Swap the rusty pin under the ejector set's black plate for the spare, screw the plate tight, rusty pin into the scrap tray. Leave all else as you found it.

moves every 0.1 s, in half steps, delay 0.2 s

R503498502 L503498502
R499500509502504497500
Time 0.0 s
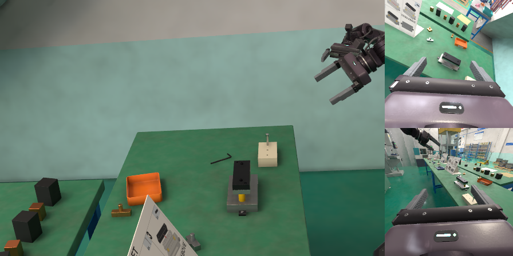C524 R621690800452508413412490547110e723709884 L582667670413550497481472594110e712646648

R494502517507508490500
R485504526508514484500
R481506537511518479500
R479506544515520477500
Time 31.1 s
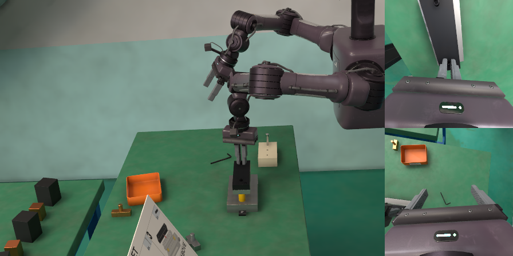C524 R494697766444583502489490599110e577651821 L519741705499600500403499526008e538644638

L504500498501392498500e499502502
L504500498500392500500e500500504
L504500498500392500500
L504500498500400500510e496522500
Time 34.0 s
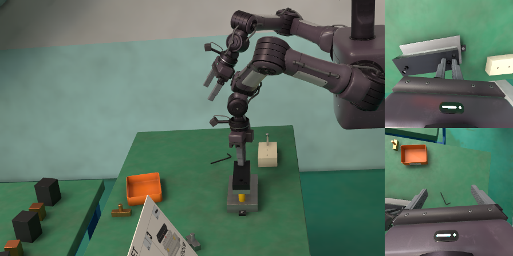C524 R494697766444583502489490599110e577651821 L519741705500600500543500590014e543629647

L504500498502606501500e497504501
L503498499502608501500e500500504
L501498498500608500500e500502504
L502498497500600500500
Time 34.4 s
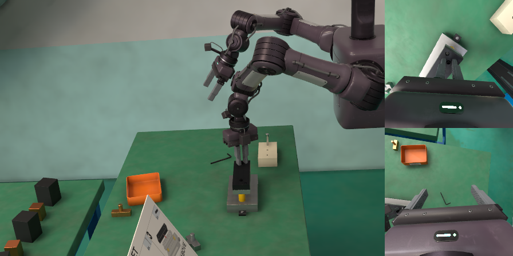C524 R494697766444583502489490599110e577651821 L519741705500600500596500529014e543628647

L502500497500562500500
hold
L501498498500502500500
L501498498500500500485
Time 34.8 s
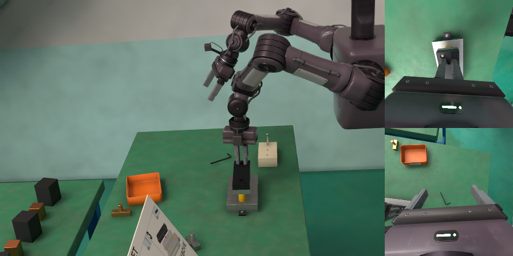C524 R494697766444583502489490599110e577651821 L519741705500600500595500470014e544627648

hold
hold
hold
hold
hold
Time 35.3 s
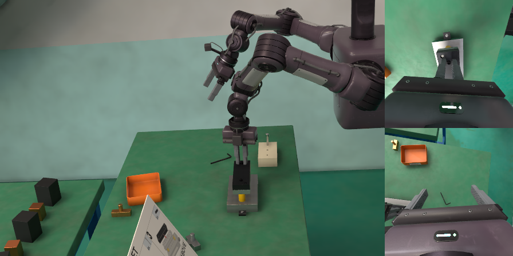C524 R494697766444583502489490599110e577651821 L519741705500600500595500470014e544627648

L504500498500492500500
L504498498500454500500
L504498498500412500500
L504498498500394500500
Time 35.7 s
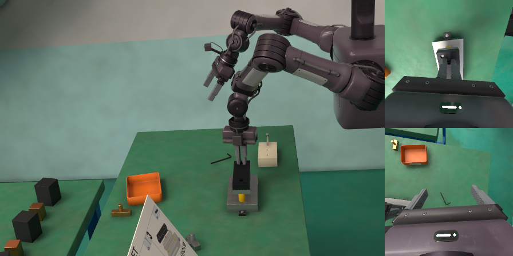C524 R494697766444583502489490599110e577651821 L519741705500600500596500473009e544627648

L504500498502392501500
L504500498502392501500
L504498498500392500500
L504498498501392498500
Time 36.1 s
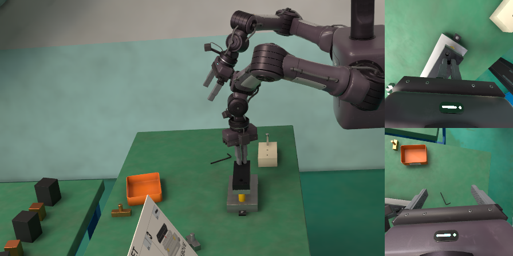C524 R494697766444583502489490599110e577651821 L519741705500600500589500545009e541633644

L504498498501392498500e492528490
L504500498500392500500
L504500498500392500500
L504500498500392500500
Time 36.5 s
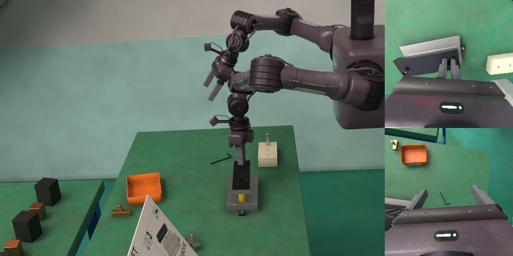C524 R494697766444583502489490599110e577651821 L519741705500600500526500597009e539640640

L504500498500392500500e497512501
L504500498500392500500e500500504
L504500498500392500500e501496503
L504500498500392500500e499502502
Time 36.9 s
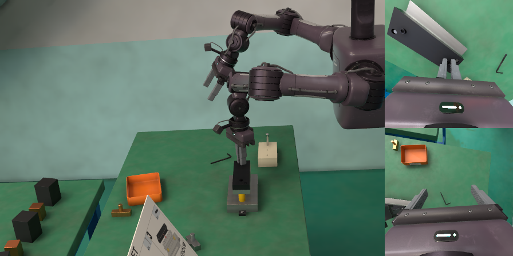C524 R494697766444583502489490599110e577651821 L519741705500600500445500584009e538645639

L504500498500392500500e500500504
L504500498501392498500e500500500
L504500498500392500500e499502502
L504500498500392500500e498504506
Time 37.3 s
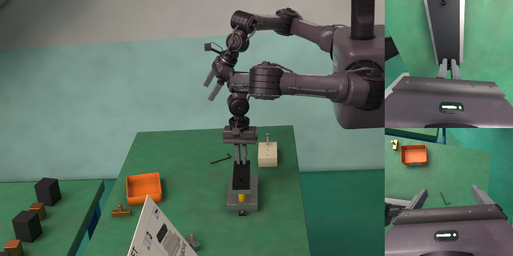C524 R494697766444583502489490599110e577651821 L519741705500600500401500516009e538644639

L504500498500392500500e500500504
L504500498500392500500e499504502
L504500498500400500510
L504500498501438498506
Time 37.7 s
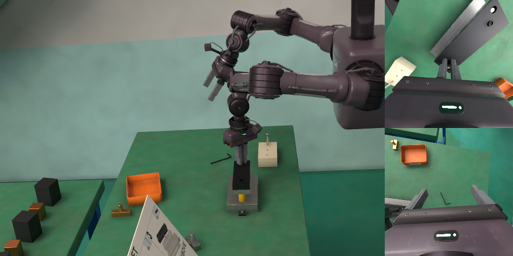C524 R494697766444583502489490599110e577651821 L519741705500600500422499437009e538644639

hold
L504500498500498500500
L501498498
hold
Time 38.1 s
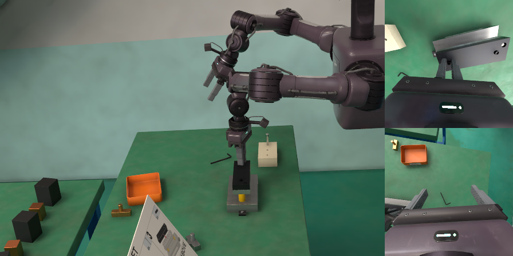C524 R494697766444583502489490599110e577651821 L519741705500600500460500408017e538646638

hold
hold
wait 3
L502498497502546501500e503484507
L502498497502592501500
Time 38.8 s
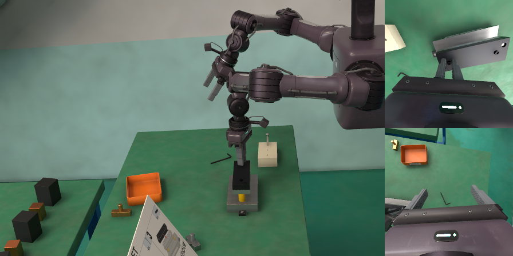C524 R494697766444583502489490599110e577651821 L519741705500600499460500408015e538646638

L503498499500606500500
L503500499500608500500e505474515
L501498498500608500500
L502498497500608500500
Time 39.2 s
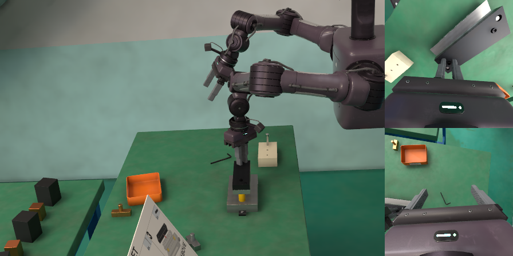C524 R494697766444583502489490599110e577651821 L519741705500600500418500443015e538642640

L502498497500608500500e508474517
L501498498500608500500
L503498499500608500500
L502498497502608501500e511472519
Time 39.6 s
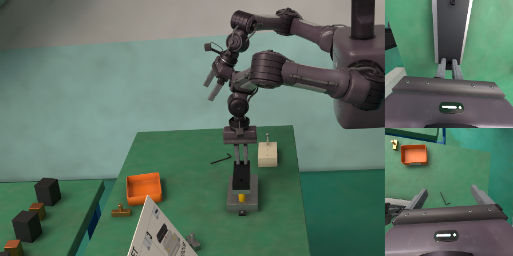C524 R494697766444583502489490599110e577651821 L519741705500600500406500533015e541634643

L502500497502608501500
L501498498500608500500e504488512
L502498497500608500500e500498507
L501500498500608500500e500500504
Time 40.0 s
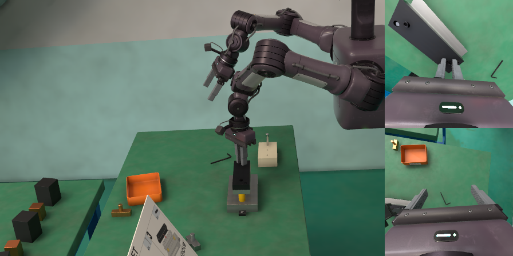C524 R494697766444583502489490599110e577651821 L519741705500600500453500588015e543629646

L501500498500608500500e498504503
L504498498500608500500e500500504
L504498498500606500500e499502502
L502498497500606500500e498506499
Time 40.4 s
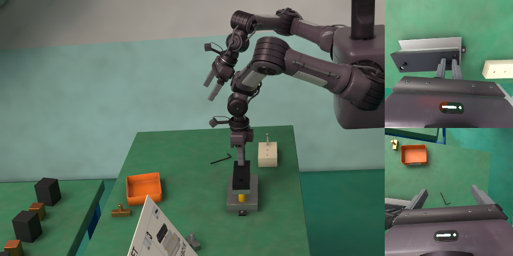C524 R494697766444583502489490599110e577651821 L519741705500600500534500594015e543629647

L501498498500608500500e499502502
L501498498500608500500e499502502
L501500498500608500500e500500504
L501500498501600498500e499502502
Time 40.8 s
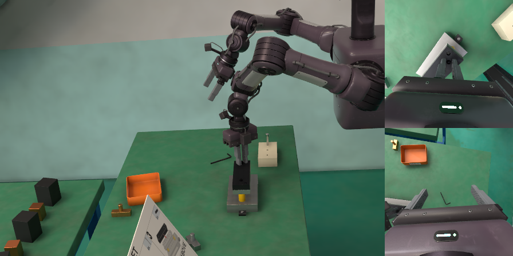C524 R494697766444583502489490599110e577651821 L519741705500600500592500538015e543628647

L502498497500562500500
L502498497500520500500
hold
L504500498500500500485
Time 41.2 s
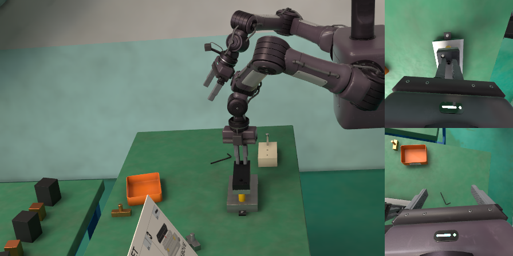C524 R494697766444583502489490599110e577651821 L519741705500600500596500470015e543628647

hold
hold
L501498498
hold
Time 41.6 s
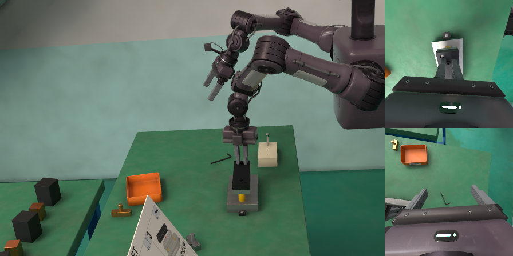C524 R494697766444583502489490599110e577651821 L519741705500600499595500470015e543628647

hold
L502498497500492500500
L504498498500454500500
L504498498500412500500
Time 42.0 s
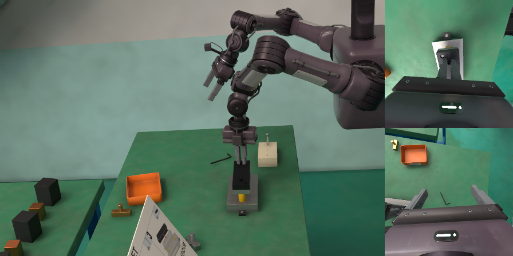C524 R494697766444583502489490599110e577651821 L519741705500600499595500470008e543628648

L504498498502394501500
L504498498502392501500
L504498498500394500500
L504498498500392500500
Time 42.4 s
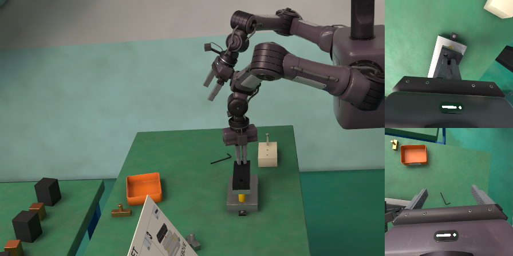C524 R494697766444583502489490599110e577651821 L519741705500600500597500526008e541633644

L504498498500392500500
L504498498501392498500e494526491
L504498498500392500500
L504498498500392500500
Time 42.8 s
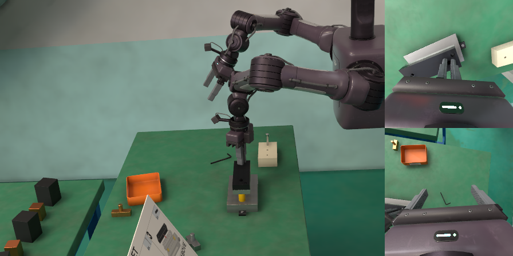C524 R494697766444583502489490599110e577651821 L519741705500600500545500589008e539640640

L504498498500392500500e494522494
L504498498500392500500e498506503
L504498498500392500500e500500504
L504498498500392500500e501498503
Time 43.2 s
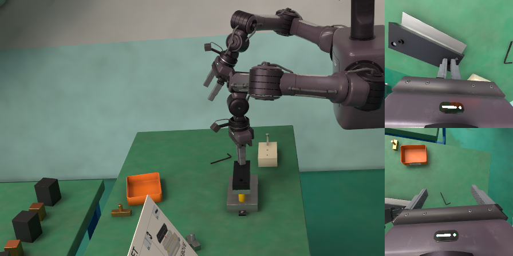C524 R494697766444583502489490599110e577651821 L519741705500600500464500593008e538645638

L504498498500392500500e500500504
L504498498500394500500e500498504
L504498498500392500500e499502502
L504498498500392500500e500500504
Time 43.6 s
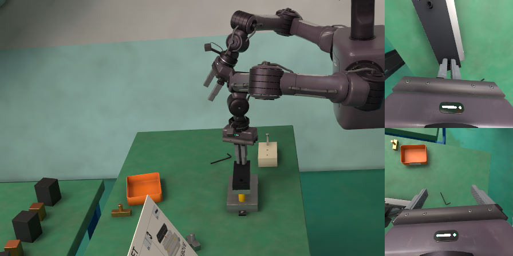C524 R494697766444583502489490599110e577651821 L519741705500600500407500536008e538644639

L504498498500392500500e499502502
L504498498500392500500e500500504
L504498498500392500500
L504498498500400500510e497518498
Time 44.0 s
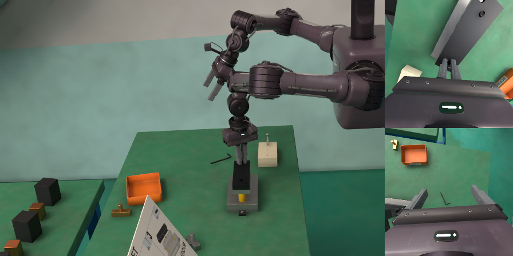C524 R494697766444583502489490599110e577651821 L519741705500600500411500455008e538644639

L504498498502438501507
hold
hold
L501498498500500500500
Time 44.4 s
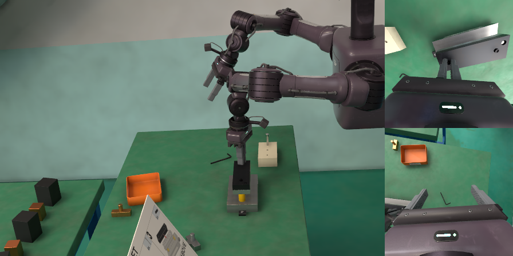C524 R494697766444583502489490599110e577651821 L519741705499600500459500409008e538646638

L499500497
hold
hold
hold
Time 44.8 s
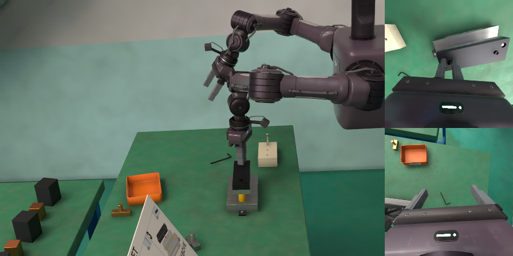C524 R494697766444583502489490599110e577651821 L519741705499600500460500408015e538646638

hold
hold
L503498499500546500500
L503498499500592500500e503478509
L501498498500608500500
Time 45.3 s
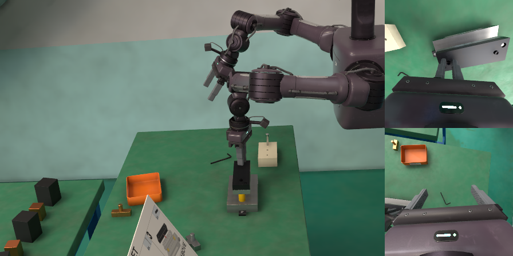C524 R494697766444583502489490599110e577651821 L519741705500600500456500410015e538647638

L502498497500608500500
L502498497500608500500e506474513
L501498498500608500500
L501498498500608500500
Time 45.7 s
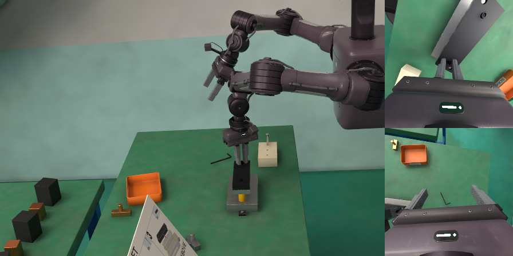C524 R494697766444583502489490599110e577651821 L519741705500600500404500472015e539642639

L503500499500608500500e508472517
L503500499500608500500
L502498497500608500500
L502498497500608500500e511472519
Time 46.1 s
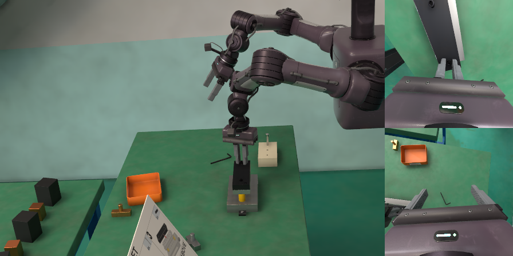C524 R494697766444583502489490599110e577651821 L519741705500600500415500552015e540635643

L501498498502608501500
L501498498502608501500e503490509
L504498498500608500500e498502503
L502498497500606500500e500500504
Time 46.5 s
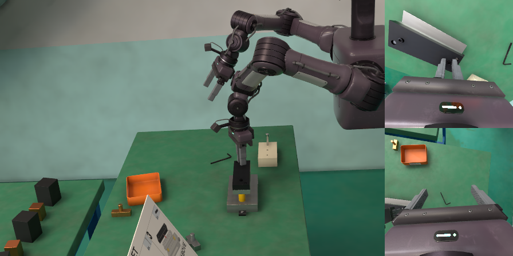C524 R494697766444583502489490599110e577652821 L519741705500600500482500598015e543629647

L501500498500608500500e498504503
L501498498500608500500e500502504
L502498497500608500500e501500503
L504498498500608500500e499502502
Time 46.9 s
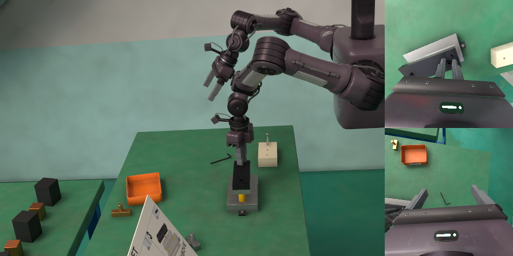C524 R494697766444583502489490599110e577651821 L519741705500600500569500572015e543628647

L502498497500608500500e499504502
L502500497500608500500e499504502
L501500498500600500500e498502503
L501498498500562500500
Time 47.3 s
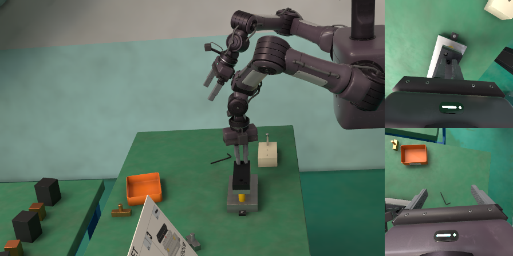C524 R494697766444583502489490599110e577652821 L519741705500600500600500497015e543628647

hold
hold
L504500498500500500485
hold
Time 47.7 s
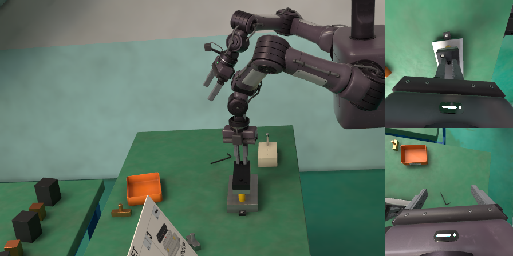C524 R494697766444583502489490599110e577651821 L519741705500600499595500470015e543628648

hold
L501498498
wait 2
L504498498500492500500
L504498498501454498500
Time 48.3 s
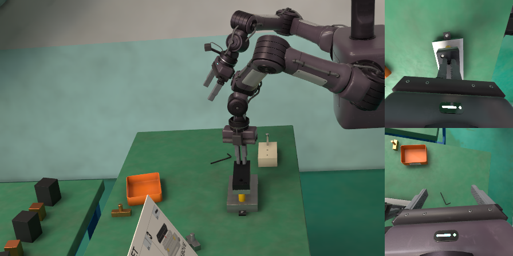C524 R494697766444583502489490599110e577651821 L519741705500600499595500470009e543628648

L504498498503412499500
L504498498500394500500
L504498498500392500500
L504498498500392500500
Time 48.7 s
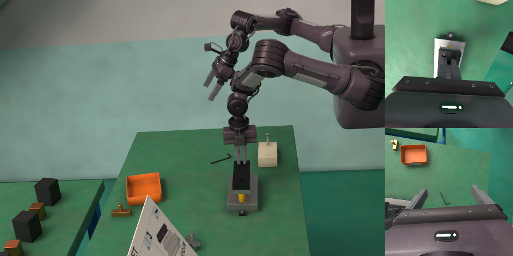C524 R494697766444583502489490599110e577651821 L519741705500600500600500505009e542631645

L504498498500392500500
L504498498500392500500e493526493
L504498498500392500500
L504498498500392500500
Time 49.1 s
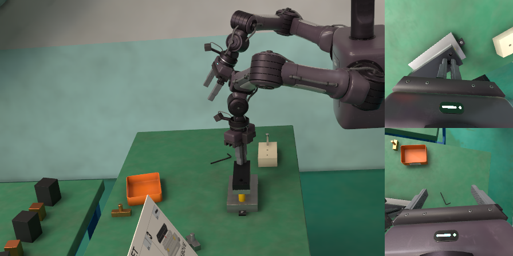C524 R494697766444583502489490599110e577651821 L519741705500600500563500578009e539638641

L504498498500392500500
L504498498500392500500e496518495
L504498498500392500500e499502502
L504498498500392500500e499502502
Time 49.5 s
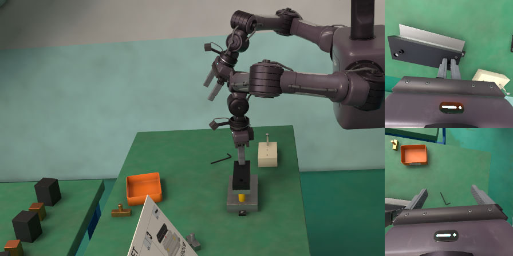C524 R494697766444583502489490599110e577651821 L519741705500600500484500599009e538644639

L504498498500392500500e500500504
L504498498500392500500e500500504
L504498498500392500500e500500504
L504498498500392500500e499506502
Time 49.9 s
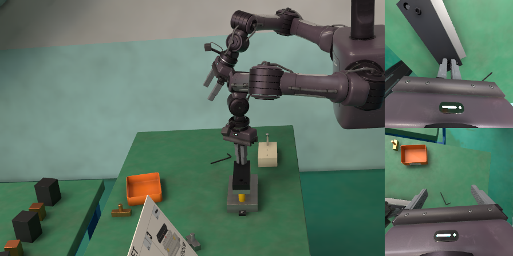C524 R494697766444583502489490599110e577651821 L519741705500600500416500554009e538644639

L504498498500392500500e499504502
L504498498500392500500e499504502
L504498498500392500500e500498504
L504498498500392500500e499502502
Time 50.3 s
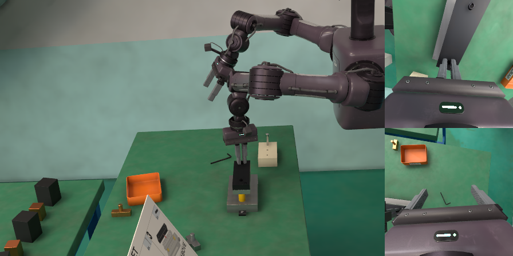C524 R494697766444583502489490599110e577651821 L519741705500600500403500474009e538645639

L504498498500400500510
L504498498500438500506
L504498498502480501500
hold
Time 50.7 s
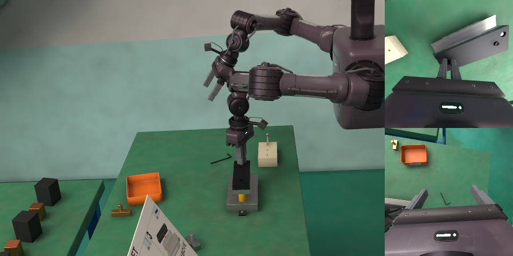C524 R494697766444583502489490599110e577651821 L519741705500600499452499412009e538646639

hold
hold
hold
hold
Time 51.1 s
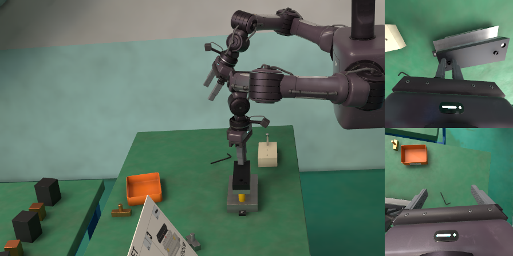C524 R494697766444583502489490599110e577651821 L519741705499600500460500408015e538647638

hold
L502498497500546500500e502486508
L502498497500592500500
L501498498500608500500
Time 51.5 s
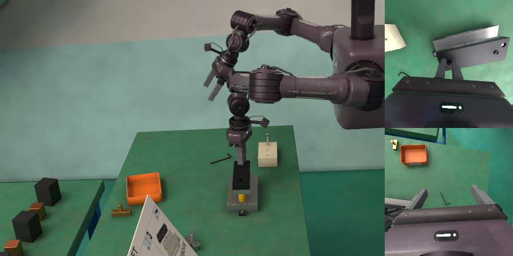C524 R494697766444583502489490599110e577651821 L519741705500600500460500408015e538647638

L503500499500608500500e505476515
L501500498500608500500
L501498498500608500500e506472516
L501498498500608500500
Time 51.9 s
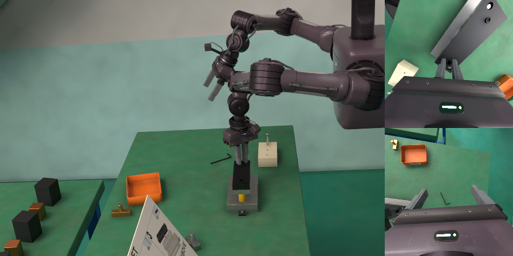C524 R494697766444583502489490599110e577651821 L519741705500600500408500462015e539641640

L502498497500608500500
L504498498500608500500e510472518
L503498499502608501500
L501498498500608500500
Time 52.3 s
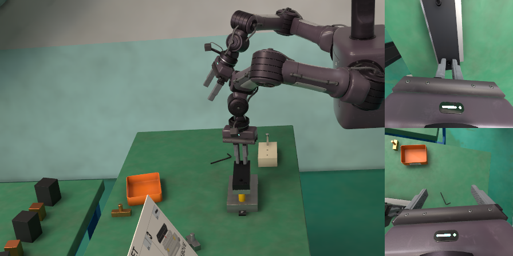C524 R494697766444583502489490599110e577651821 L519741705500600500410500543015e540635643

L502498497500608500500
L502498497500608500500e507486512
L502498497500608500500e501498506
R502498497 L501498498500608500500
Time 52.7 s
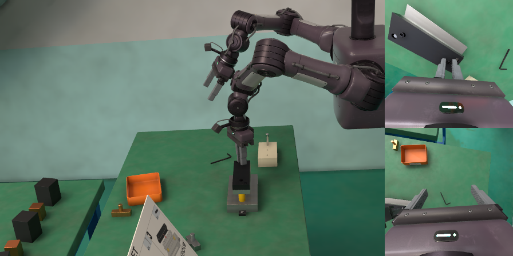C524 R494697766444583502489490599110e577651821 L519741705500600500472500596015e543629646

L501500498502608501500e499502502
L504500498500608500500e494512494
L504500498500606500500
L501498498500606500500e499502502
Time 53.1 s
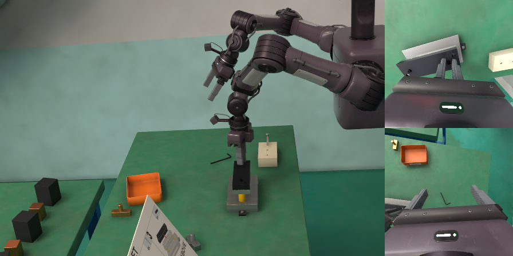C524 R494697766444583502489490599110e577651821 L519741705500600500553500585015e543628647

L502498497500608500500e497504501
L502498497501608498500e499502502
L501498498500600500500e500500504
L501500498500562500500
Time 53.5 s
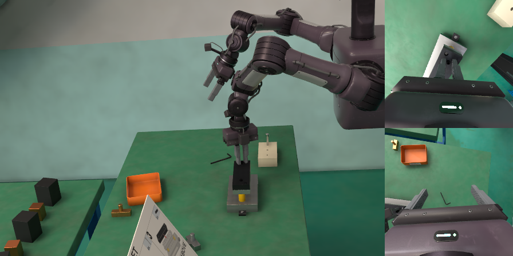C524 R494697766444583502489490599110e577651821 L519741705500600500600500508015e543628647

hold
hold
L502498497500500500485
hold
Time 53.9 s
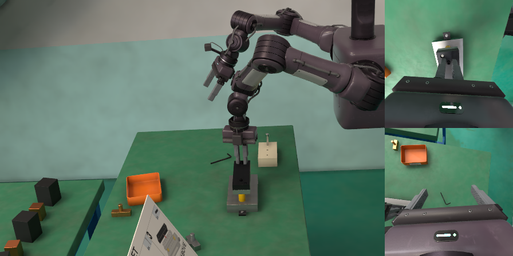C524 R494697766444583502489490599110e577651821 L519741705500600500595500470015e543627648

hold
hold
L504498498500492500500
L504498498500454500500
